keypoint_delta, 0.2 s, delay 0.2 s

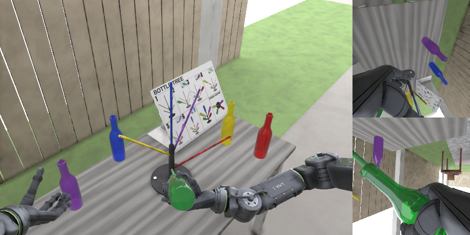R -5 570 491, -67 -59 44, -74 49 -46, 32, tips 11 18 103, 18 65 105, 2 60 105, -11 65 102, -24 86 87. L -286 507 421, 18 -12 98, -15 -98 -10, 81, tips 13 10 103, 18 -89 104, 3 -90 105, -11 -90 102, -24 -88 86. Base. Camera 876, 0 60 80, 100 -1 0

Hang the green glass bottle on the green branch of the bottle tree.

R494555565490506492512492506t504538485i500479496m501484494r501492498l500499500 L500500502501500499500500499t500500500 B500500500
